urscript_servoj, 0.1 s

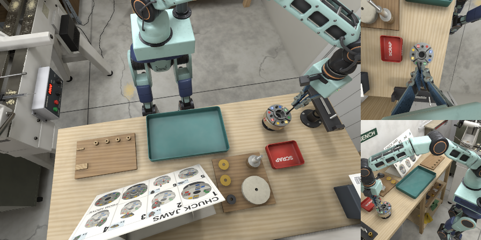R joints -48 52 2 56 -3 72 119, 460 482 169, 1 -1 -100, -94 -35 0, 4. Torso joints 414. Base. Camera 740 9 809, -41 5 -91, 16 99 -2
servoj([-0.8314, 0.9048, 0.0374, 0.9807, -0.0468, 1.2621, 2.0831])
rq_move(248)
set_torso([0.414])
set_base([0.000, 0.000, 0.0000])

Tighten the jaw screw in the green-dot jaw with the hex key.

servoj([-0.8760, 0.8989, -0.0553, 0.9891, 0.0316, 1.2564, 2.4924])
rq_move(255)
set_base([0.000, 0.000, -0.0001])
